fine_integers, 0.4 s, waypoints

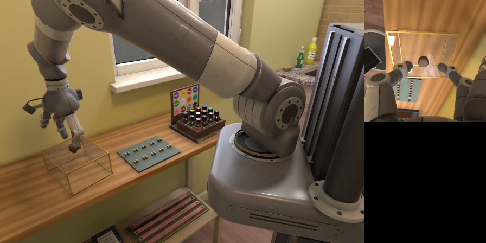R 648 -43 144, 4 -2 -100, 89 -45 5, 60, tips 0 -42 176, 30 124 157, 0 40 178, -30 124 157. Base. Camera 117 515 543, 23 -86 -45, -97 -25 -1
64810,-4307,14369,26379,16262,346,5952,0,-4240,17570,3034,12432,15736,0,4042,17829,-3034,12407,15725,0,0,0

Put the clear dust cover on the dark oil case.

64700,-4251,13169,26349,16313,407,4392,0,-3290,17570,3034,12385,15758,0,3042,17829,-3034,12436,15699,-2,0,4
